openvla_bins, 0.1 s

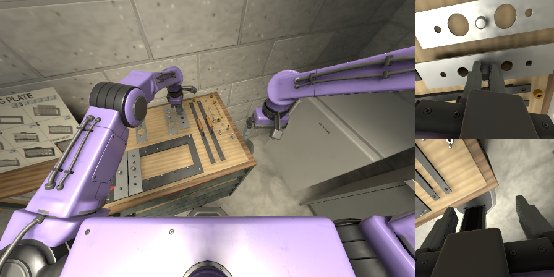R 195 -14 520, 0 53 85, 100 0 0, 94. L -153 -151 768, 0 53 85, 3 -85 53, 14. Base. Head 0 58. Camera 631, 0 -53 -85

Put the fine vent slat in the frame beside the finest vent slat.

128 128 128 128 128 128 255 121 142 117 128 128 128 1 128 128 128 128 128
